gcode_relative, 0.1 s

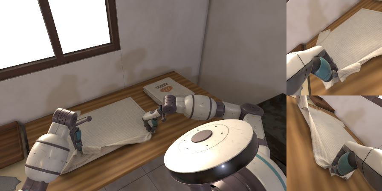R 726 -179 22, -2 -1 -100, 82 57 -2, 0, tips 19 47 154, 26 67 155, 4 65 155. L 735 265 135, -27 2 -96, -96 4 27, 0, tips 20 -46 153, 30 -62 155, 7 -62 153. Base. Camera -66 318 962, 71 -40 -58, -52 -86 -3

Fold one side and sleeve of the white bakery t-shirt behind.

T1 G91 G1 X0.9 Y-0.2 Z2.1 A0.0 B0.0 C-0.9 S0.0
T2 G91 G1 X0.0 Y0.0 Z0.0 A0.0 B0.0 C0.0 S0.1
